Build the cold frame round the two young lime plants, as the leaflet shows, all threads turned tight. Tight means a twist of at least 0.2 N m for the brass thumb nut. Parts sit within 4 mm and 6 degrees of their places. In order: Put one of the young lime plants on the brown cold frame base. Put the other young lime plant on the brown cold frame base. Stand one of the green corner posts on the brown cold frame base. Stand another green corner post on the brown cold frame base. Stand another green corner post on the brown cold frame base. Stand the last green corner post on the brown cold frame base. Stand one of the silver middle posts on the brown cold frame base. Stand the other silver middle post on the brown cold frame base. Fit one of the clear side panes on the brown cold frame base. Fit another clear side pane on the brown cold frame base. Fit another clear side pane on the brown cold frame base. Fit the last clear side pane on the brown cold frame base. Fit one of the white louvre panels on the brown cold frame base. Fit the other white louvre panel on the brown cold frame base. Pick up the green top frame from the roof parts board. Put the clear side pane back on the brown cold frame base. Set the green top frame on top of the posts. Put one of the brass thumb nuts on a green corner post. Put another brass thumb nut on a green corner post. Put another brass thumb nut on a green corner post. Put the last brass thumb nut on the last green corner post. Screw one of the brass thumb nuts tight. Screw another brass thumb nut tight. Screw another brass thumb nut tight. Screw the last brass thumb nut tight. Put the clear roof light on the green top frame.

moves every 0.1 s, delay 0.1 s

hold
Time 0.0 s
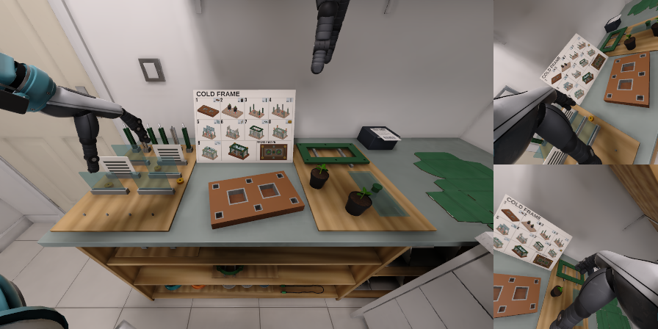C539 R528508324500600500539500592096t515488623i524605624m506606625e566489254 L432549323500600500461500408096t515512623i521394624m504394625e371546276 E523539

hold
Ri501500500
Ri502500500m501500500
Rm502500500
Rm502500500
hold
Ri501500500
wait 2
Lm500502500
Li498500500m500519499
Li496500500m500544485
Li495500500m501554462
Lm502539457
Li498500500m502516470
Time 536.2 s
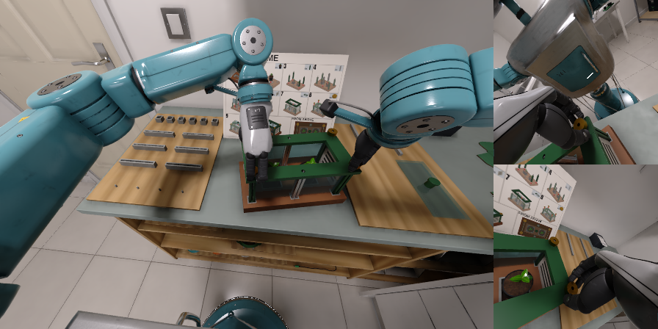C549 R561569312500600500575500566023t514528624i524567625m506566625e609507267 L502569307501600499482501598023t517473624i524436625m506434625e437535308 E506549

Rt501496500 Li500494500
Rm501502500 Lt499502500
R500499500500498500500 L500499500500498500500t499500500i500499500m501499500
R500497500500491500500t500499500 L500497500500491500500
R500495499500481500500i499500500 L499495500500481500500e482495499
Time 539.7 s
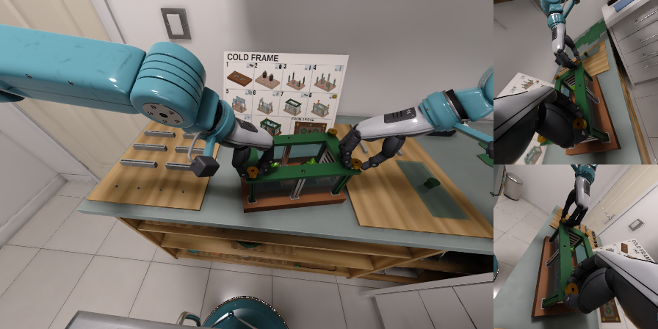C549 R562570312501600499417501555017t515529624i524561625m506562625e628525247 L502570307499600500409499458018t516469624i524437625m506436625e408516298 E506549

R500500499500546501500 L500500501500545499500e503530509
R500500499500547500500e496488503 L500500501500547500500
R500500499500549500500 L500500501500549500500
R500500499501551500500 L500500501501550500500
R499500499501553500500e476473534 L500500500501552500500
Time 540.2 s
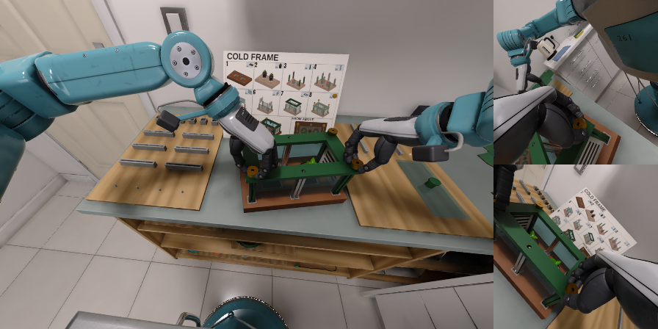C549 R562569311500600499487501599017t515529624i524561625m506562625e627519245 L501569307500600500409500541018t516469624i524437625m506436625e411529303 E506549

R499500500501554500500 L501500500501554500500
R499500500500555500500e461472542 L501500500500555500500e551503510
R499500500500547500500t501507498i499496499m500496498 L501500500500547500500t500492498i499504499m500504499
R499499500501531500500t500501500i500499500m500499500 L500500500501530501500t500499500i500501500m500501500
R499499499501515500500t500499500i500501500m500501500 L500500500501515501500t500501500i500499500m500499500
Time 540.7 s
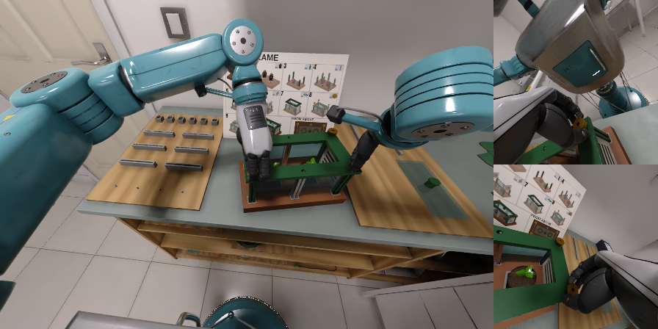C549 R562569312500600500569500573018t515528624i524561625m506562625e611507264 L502569307501600499474502597019t516470624i524437625m506436625e433534308 E506549

R500500499500506500500t500499500i500502500m500502500 Lt500501500i500499500m500498500
Rt501498500i500502500m500502500 Lt500502500i500498500m500497500
Rt501498500i500502500m500502500 L500500500501500500500t500502500i500497500m500497500
Rt501495500i500507500m500506500 Lt500505500i500495500m500496500
Rt500497500i499506500
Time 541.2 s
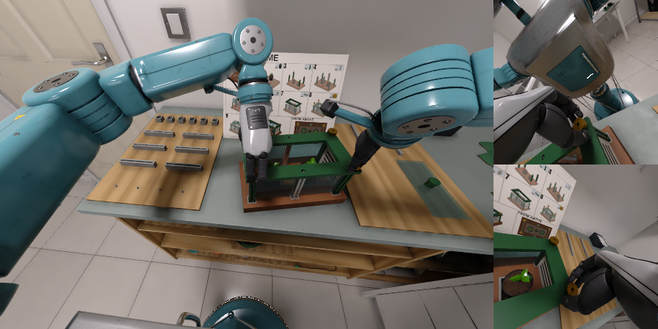C549 R562569312500600500575500566025t515526624i525564625m506566625e608506267 L502569307500600500482500598025t516473625i524433626m506433626e436534308 E506549

Lt499503500
hold
R500498500500495500500 L500499500500496500500
R499495499500488500500 L500496500500488500500
R500495499500476500500 L500495500500475501500e478495498
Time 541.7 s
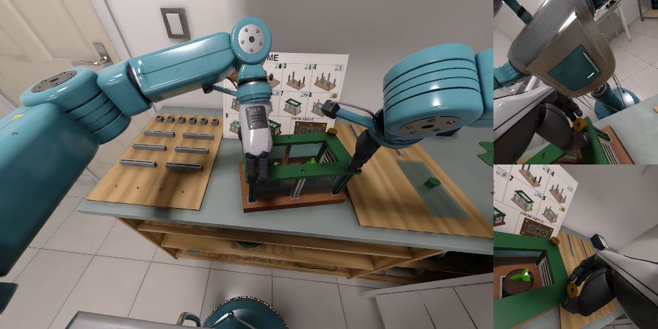C549 R561569311500600500573500568032t515523624i524570625m506570625e609506266 L502569307500600500480500598032t515477625i524430626m506430626e436533308 E506549

R500498499500461500500e529513470 L499497500500461500500e463494495
R501499500500451500500 L499499499500452500500
R500500500500448500500 L499500499500448500500
R501500500500448500500 L500500500499448500500e457488486
R501500500500450501500 L500500500499449499500
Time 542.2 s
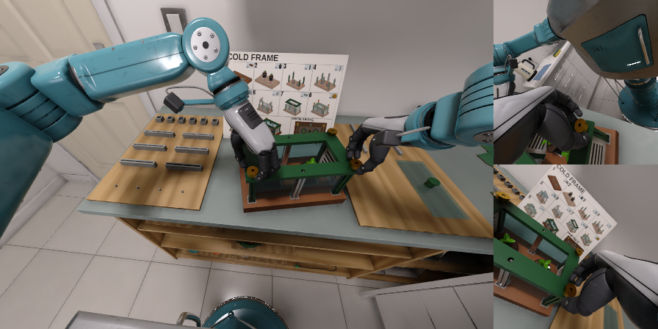C549 R561568311501600499503501600032t515523624i524570625m506570625e623515251 L501568307499600501416499555032t515477625i524430626m506430626e418531305 E506549

R501500500501451501500e512516478 L500500499500451499500
R501500501501453501500 L500499499500453499500
R501499501500454501500 L500499499500455499500
R500500501500454500500 L501500499499455499500
R500500501500454500500 L501501499499455500500e511482500
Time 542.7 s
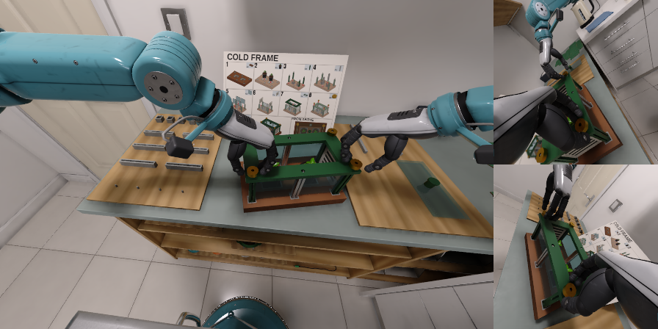C549 R562568311500600499426500567032t515523624i524570625m506570625e629523243 L501568307499600500404500472032t515477625i524430626m506430626e406519299 E506549

R500501501500453500500 L501500499499452500500
R500501501500450500500t500502500i500499500m500498500 L501499500500449500500t500498500i500501500m500501500
R500501500500448500500t500505499e481500537 L501500501500448500500
R499501500500447500500t500502500m500499500 L501502501500448500500t500497500i500502500m500502500
R499502501501448500500t500505500i500495500m500495500e473498539 L500502501500447500500t500494500i500506500m500506500
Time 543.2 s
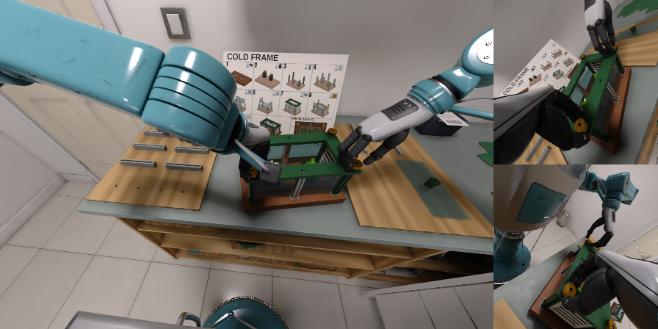C549 R562568311500600500401500484028t515526624i524569625m506569625e623524257 L502568306500600499462499408029t515475625i524431626m506431626e419508300 E506549

R499502501500449500500m500495500 L500502500500448501500
R500503500500458499500t500504500i500495500m500495500 L500502499500458501500t500495500i500506500m500506500
R500504500500471499500t500499500i500495500m500495500 L500504499500471501500t500500499m500506500
R500503500500488499500i500499500m500495500 L500503500500488501500t501495498i499503499m500503498
R500501500500503499500i500501500m500495500e501497498 L500502499500503501500t502488497i499504498m500504497
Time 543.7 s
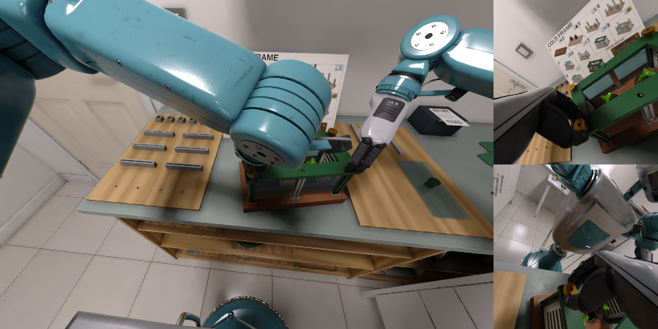C549 R562569312499600499436499423020t515527625i524563626m506562626e610525273 L502569306500600501532500405020t514472625i524437626m506438626e441504300 E506549

R500501500501524499500t500506499i500497499m500499499e514497485 L500501500499523500500t503485496i499504498m500504497
R501500500501542499500t501511498i499494499m500498498 L500501500499542500500t502489498m500504499e460505501
R501500499500552500500t501514496i499493498m500496497 L500501500500552500500
R501500499500555501500t503514496m499494497e529499459 L500500499500554499500t501488497i499506498m500505498
R501500499500555501500t503514496i499493498 L500500499500554499500t501487496i499507498m499506497
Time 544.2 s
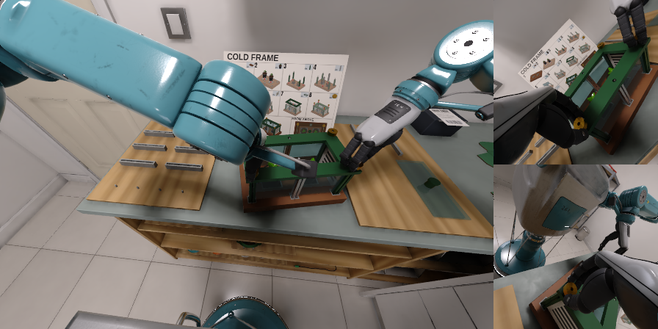C549 R562569312501600500404501473017t514529624i524562625m507561625e618525264 L502569307499600500472500404018t515470624i524436625m507437625e428506301 E506549

R501500499500555501500t504514496 L500500499500554499500t501486496e453522494
R500500499500552501500m500494498 L500500500500552499500
R500499499501549501500 L500500500500548499500i499508498m500505498
R499500499501547501500 L500500501501546499500
R499500498500546501500 L500500501501545500500
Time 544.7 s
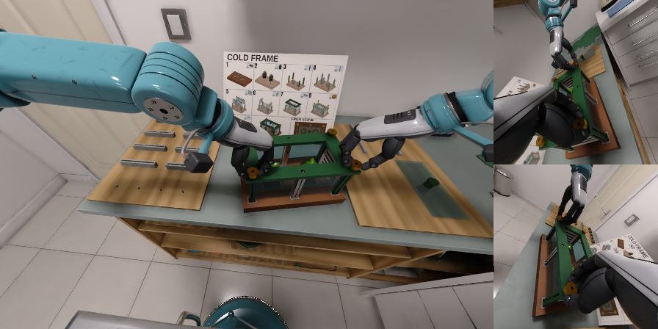C549 R562570312501600500421501561017t514530624i524562625m506560625e628524245 L502570307500600499407499464018t516469624i524436625m506438625e407518299 E506549

R499499498500546501500 L500500501501546500500
R499500499500547500500e494484507 L500500500500547500500
R498500499500549500500 L500500500500549500500
R498500499501551500500 L500500500500551500500
R499500499501554500500e473473537 L500500500501554499500t499487496
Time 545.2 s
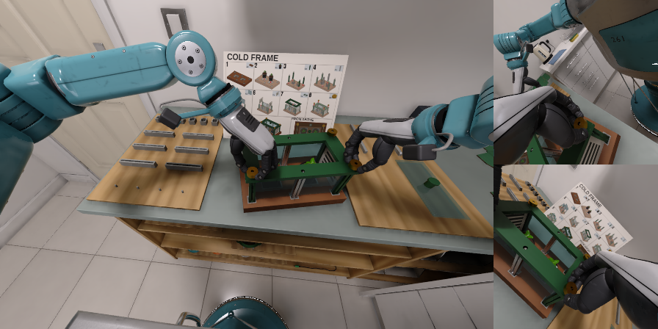C549 R562570311500600499494501600017t514530624i524562625m506561625e626518246 L501570307499600500412500547018t516469624i524436625m506438625e412530303 E506549

R499500500500555500500 L500501500501555499500
R498500500500554500500t504511497m500495498e459474542 L500501500501554500500t499489497i499507498m500504499
R498500500501541500500t501505499i499497499m500498499 L500500500501540501500t500495499i500503499m500502499
R499499500501524499500t500499500i500501500m500501500 L500500500501523501500t501500500i500499500m500500499
R499500500500510499500t500499500m500501500 L499500500501510501500t501501500i500499500m500499500
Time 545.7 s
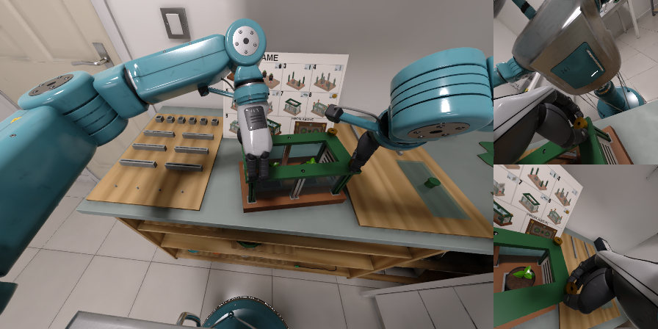C549 R562569311500600500571500571018t514529624i524563625m506561625e610506264 L502569307501600499477501597019t515470624i524436626m506437625e434535308 E506549

R499500500t500499500i500502500m500502500 Lt500502500i500498500m500498500
R499500500500501500500t500498500i500502500m500502500 Lt500502500i500498500m500497500
Rt501496500i500505500m500505500 Lt500504500i500496500m500495500
R500500500t501495500i500506500m500508500 Lt500504500i500496500m500495500
Rt501497500i500504500m500506500
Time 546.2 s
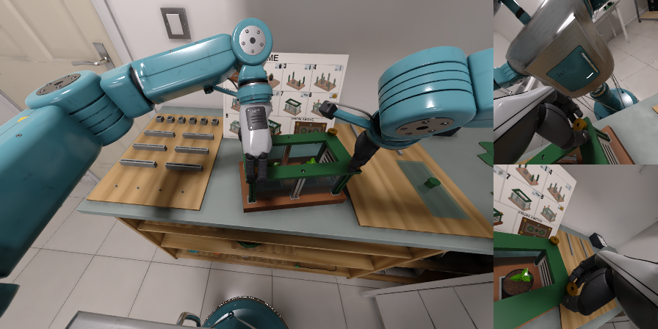C549 R561569311500600500575500566027t514525624i524568626m506566625e608505267 L502569307500600500482500598027t516474624i524431626m506432625e436535308 E506549

R500500500500499500500m500503500
R500497500500493500500 L500498500500493500500
R500495500500484500500 L500495500500484500500t500501500e485495499
R500495500500469500500 L500495500500469500500e471494497
R500498500500456500500 L500498500500456500500e459496494
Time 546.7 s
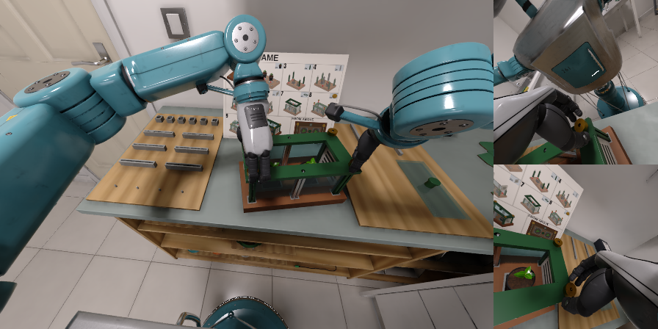C549 R561568311500600500563500578032t515523624i524570626m506571625e610506264 L502568307500600500466500594031t516476624i524430626m506430625e434534308 E506549

R501500500500450500500 L500500500500449500500
R501500499500448500500 L499500500499448500500
R501500500500448501500e524525465 L499500500499449499500e460485486
R501500500500450501500 L500499499500450499500
R500500500500452501500 L500499499500452499500
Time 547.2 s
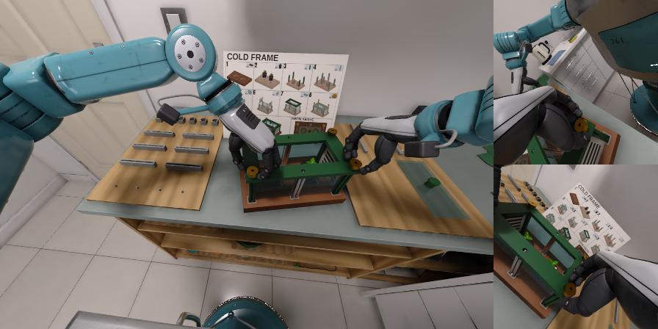C549 R561568311501600500477500597032t515523624i524570626m506571625e626518246 L501568307499600500405499531032t516476624i524430626m506430625e412529303 E506549

R501500501500454501500 L500500499500454499500
R501500502500454500500 L500500499500455499500
R500500501500455500500 L501499499499455499500
R500500500500454500500 L501500500499454500500
R500501501500451500500 L501500500499451500500e527474502
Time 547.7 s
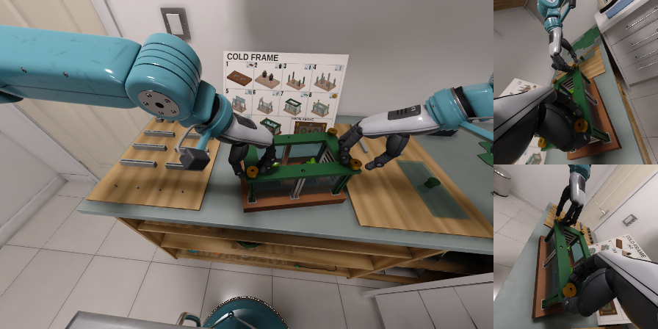C549 R562568311500600499417501555032t515523624i524570626m506571625e628524245 L501568306500600500409500458032t516476624i524430626m506430625e406517298 E506549

R500501501500448500500t500501500i499499500 L501500500500448500500t500499500i500501500
R500501500500448500500t501505499i499497499m500497499 L501501500500447500500t500495499i500503499m500501500
R499502500500448500500t500503500i500496500m500497500 L501502500500448500500t500497500i500504500m501502500e552479503
R499502501500448500500t500503500i500495500m500495500 L500502501500448500500t500496500i500505500m501504500
R499502500500451500500i500496500m500496500 L500502500500451501500i500504500m500504500
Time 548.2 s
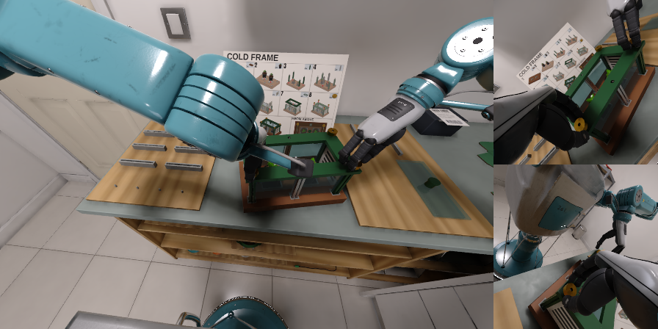C549 R561568312500600500409499459026t515527624i524567625m506568625e619526263 L502568306501600500487500401026t516473624i524433625m506431625e426505300 E506549

R500503500500463499500t500503500i500495500m500495500e478500524 L500503500500463501500t499497500i500505500m500504500
R500504500501478499500t500498500i500495500m500495500 L501503499500478501500t499497500i500505500m500504500
R500502500501494499500i500499500m500496500 L500502499500494500500t500501500i500499500m500504500
R500501500500511499500i500501500m500495500 L500501499500510500500t501497499i499501499m500501499e493498499
R501501500500532499500m500495500 L500501500499531500500t501491498i499504499m500502499
